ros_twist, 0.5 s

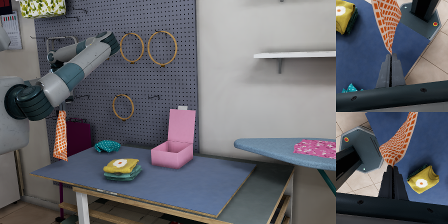R 434 26 367, -7 -8 -99, 86 -51 -2, 2. L 571 173 266, -36 -38 -85, -70 71 -2, 1. Base. Camera -739 -1284 657, 85 49 -20, 49 -87 -4

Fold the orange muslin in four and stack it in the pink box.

right_twist: {linear: {x: -0.046, y: 0.058, z: -0.036}, angular: {x: -0.03, y: 0.01, z: -0.53}}
right_gripper: {position: 0.000}
left_twist: {linear: {x: 0.019, y: -0.001, z: 0.013}, angular: {x: 0.19, y: -0.23, z: -0.37}}
left_gripper: {position: 0.000}
cmd_vel: {linear: {x: 0.000, y: 0.000}, angular: {z: 0.000}}
